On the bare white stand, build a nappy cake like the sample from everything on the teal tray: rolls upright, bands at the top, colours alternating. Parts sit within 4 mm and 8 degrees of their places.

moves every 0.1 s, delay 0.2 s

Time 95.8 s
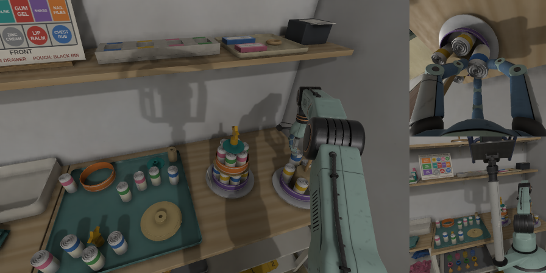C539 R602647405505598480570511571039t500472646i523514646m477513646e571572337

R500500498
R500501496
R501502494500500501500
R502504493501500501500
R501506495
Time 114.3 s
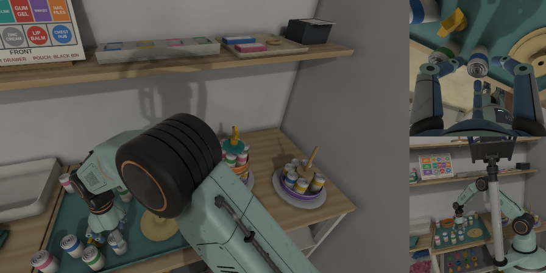C539 R428661323498599489597505525058t500463646i532518647m468519647e489546295

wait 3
Rt500505500i496498500m504497500
hold
Rt500505500i496498500m505498500
Rt500505500i496498500m505498500
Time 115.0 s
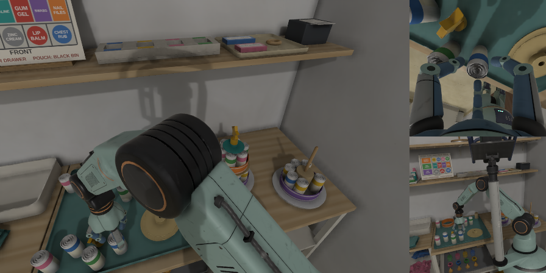C539 R428661323498599489597505525051t500467646i530517647m470517647e489546295

Rt500505500i496498500m505498500
Rt500505500i496498500m504497500
Rt500505500i496498500m504497500
Rt500501499i498499499m502498499
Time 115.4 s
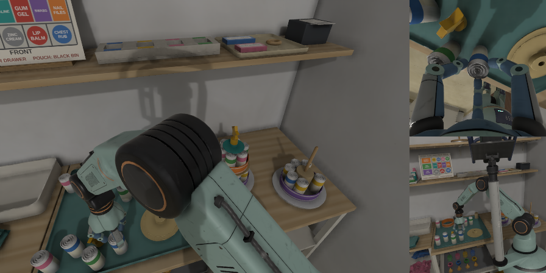C539 R428661323498599489597505525041t500473647i525515647m475515647e489546295

Rt500505498i494496498m507496497
Rt500509497i489493496m512493495
R500498500t500510496i488493495m513492494
R501494500500501500500
R505490501t500506498i492496497m508495497
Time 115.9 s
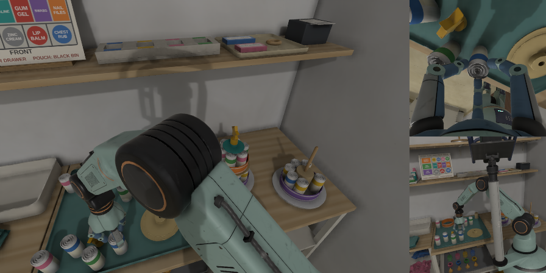C539 R428661323498599489597505525039t500473646i524514646m476514646e489546295

R512488502500502500500t500507498i491496497m509495497
R522485504500503501500t500508497i490495496m510494496
R534484507500504500500t500509497i489494496m511493496
R545485509500506500500i488494495m512492495
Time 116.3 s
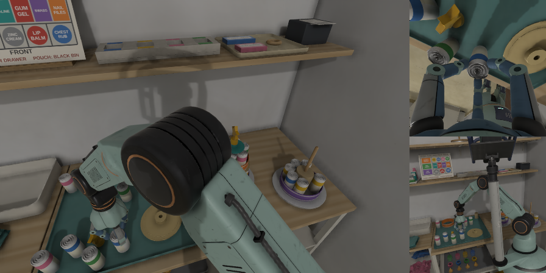C539 R433655324497599489597506522039t500473646i524514646m476514646e494541294

R554488510500507500500t500509497
R560491511500508499500
R563492512500508499500m512493495
R563492512500508499500
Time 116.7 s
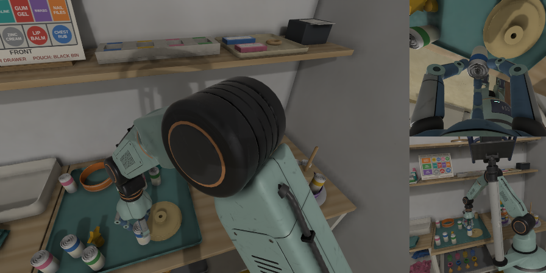C539 R456650328495599490599506512039t500473646i524514646m476514646e508530293

R564492512500508499500
R564493512500508499500
R563493512500508499500
R564492512500508499500
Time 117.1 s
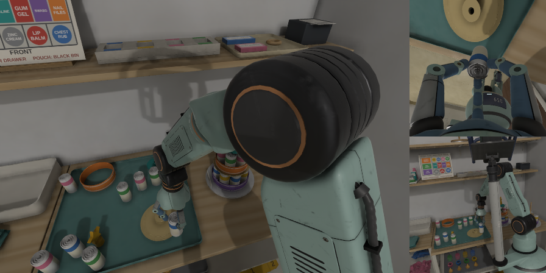C539 R483647333494599490600506500039t500473646i524514646m476514646e523523290

R563492512500508499500
R563492512500508499500
R563493512500508499500
R564493512500508499500
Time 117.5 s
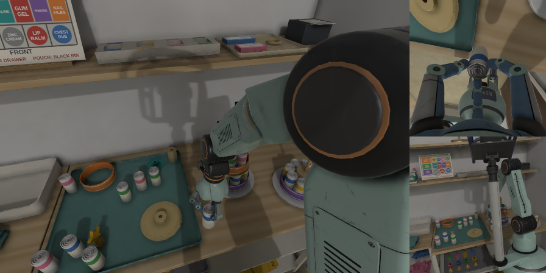C539 R510643338492599491599507487039t500473646i524514646m476514646e535519286

R564492513500508499500
R565492512499509499500
R565493512499509498500
R565493513500508498500
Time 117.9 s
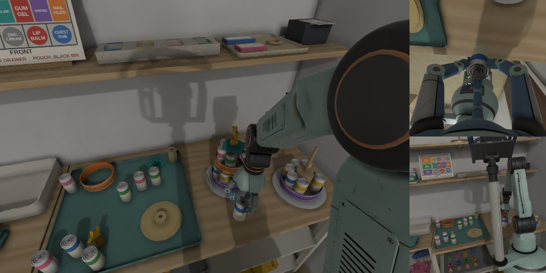C539 R538640342491599492596507475039t500473646i524514646m476514646e543518285

R564493513500508499500
R564492513500508499500
R565493512500508499500
R564493512500508499500
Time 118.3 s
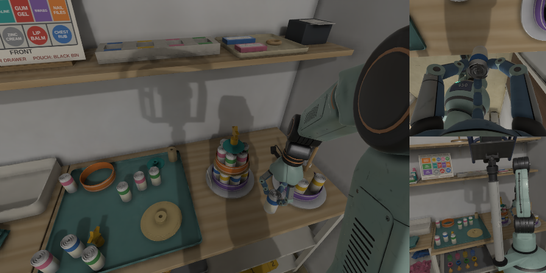C539 R565637347490599493592507463039t500473646i524514646m476514646e550519289

R565493513500508499500
R564493513500508499500
R563493515500509499500
R557493520500509499500
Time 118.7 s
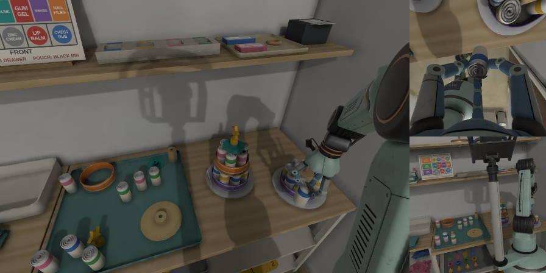C539 R593634352489599494587507452039t500473646i524514646m476514646e561523295

R548493527500508499500
R540492536500508499500
R532493545500508499500
R523495550500508499500
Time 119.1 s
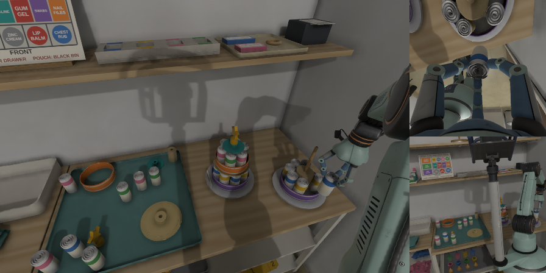C539 R615630364489599495580506441039t500473646i524514646m476514646e574532304

R516498552500507499500
R511504547501506500500
R508513536501505500500
R505521526
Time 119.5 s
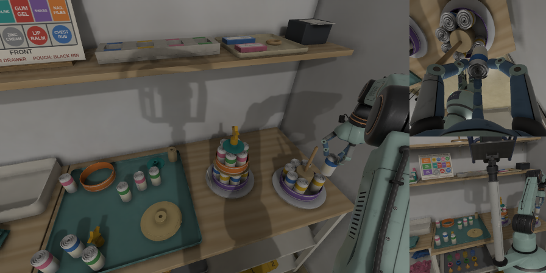C539 R623629385489599496573506432039t500473646i524514646m476514646e582548317

R502527515501502500500
R501528506i489493496
R500525501
R500520500
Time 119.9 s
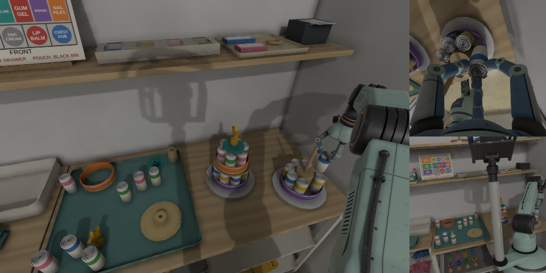C539 R625640392488599497571506430039t500473646i524514646m476514646e586558324

R500514500
R500507500
hold
hold
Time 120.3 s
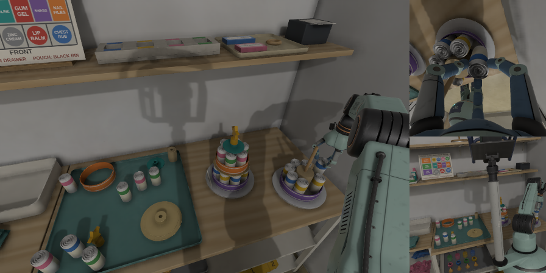C539 R625646392488599497571506430039t500473646i524513646m476514646e586560325

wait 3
R498501500500500499500
R495502499
R492502498500500499500
R491503498500500498500
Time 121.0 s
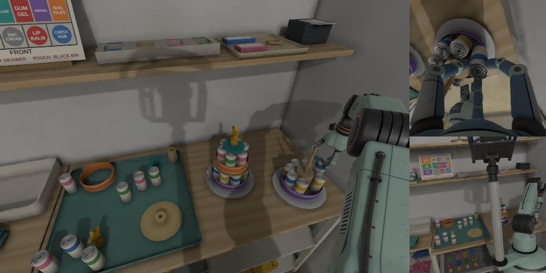C539 R624647392489599497571506430039t500473646i524513646m476514646e585559325

R493506499
R497508500
R499510500
R500511500
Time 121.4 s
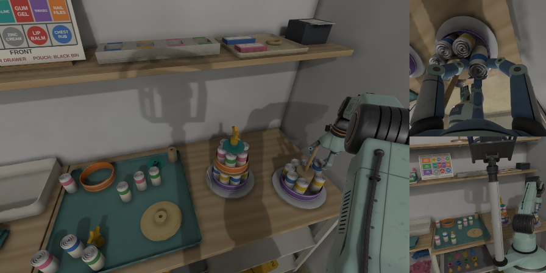C539 R621649392491600497571504430039t500473646i524513646m476514646e583557325

R500510500
R500507499
R500504499
hold
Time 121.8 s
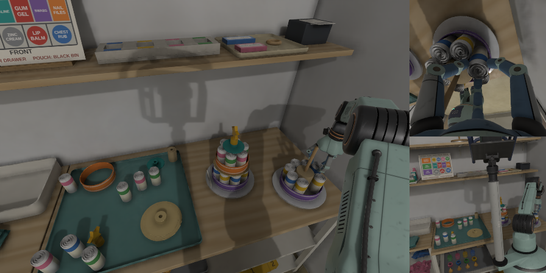C539 R621653392491600497571504430039t500473646i524513646m476514646e583559325

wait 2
Rt500505498i494497498m506496498
Rt500501500i499500500m501500500
Rt500498500i502501500m498501500
Rt500496500i504502500m497502500
